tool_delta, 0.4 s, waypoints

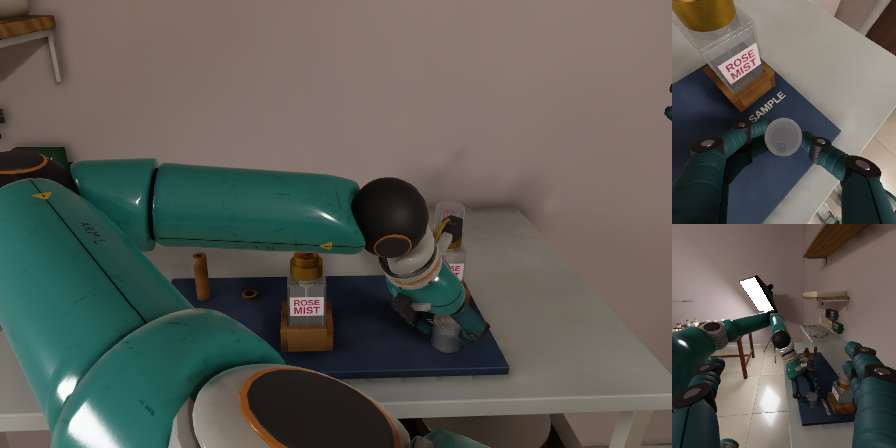R 347 108 457, -100 7 0, 0 -2 100, 126, tips 0 -75 146, 12 74 147, -12 74 147. L 143 389 544, 39 81 43, 73 0 -68, 31, tips 0 24 145, 12 -24 146, -12 -23 146. Base. Camera 430, 1 42 91, 100 -2 0

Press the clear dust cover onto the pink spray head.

L512493468502500497485t500489497i500509498m500507498 B500500500
